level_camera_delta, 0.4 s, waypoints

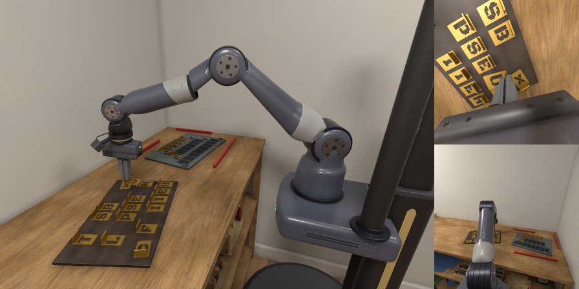R -294 395 675, -4 100 0, -98 -4 17, 2. Base. Camera 468, 0 39 92, 100 -1 0

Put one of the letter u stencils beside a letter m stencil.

R547499640500514498498 B500500500
